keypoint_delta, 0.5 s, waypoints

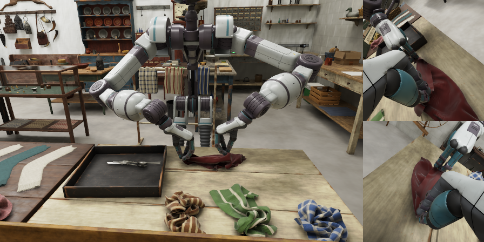R -1 557 998, 0 100 1, 99 0 -11, 0, tips 18 50 153, 30 64 155, 6 64 154. L 193 525 984, 1 100 -1, 99 -1 -11, 0, tips 21 -50 154, 31 -60 154, 6 -62 155. Base. Camera 1402, -1 36 93, 100 2 0

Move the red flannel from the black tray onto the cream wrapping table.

R517304510t506520493i499486494m501494498 L530318501501500500501500500t502478492i498511496m501508496 B500500500
